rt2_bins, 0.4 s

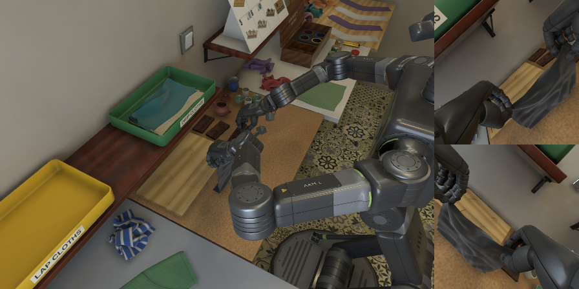R 506 -63 173, 7 4 -100, 98 18 8, 0, tips 16 43 122, 21 57 125, 5 56 124, -12 53 121, -28 55 110. L 506 131 174, 8 -4 -100, -98 20 -9, 0, tips 16 -44 122, 21 -57 125, 4 -54 124, -13 -52 122, -27 -54 109. Base. Camera 142 795 1047, 35 -60 -72, -87 -50 0

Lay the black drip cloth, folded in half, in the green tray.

0 114 128 111 129 130 128 255 128 128 128 128 128 128 128 128 128 128 128 128 128 128 128 115 128 111 129 130 128 255 128 128 128 128 128 128 128 128 128 128 128 128 128 128 128 128 128 128
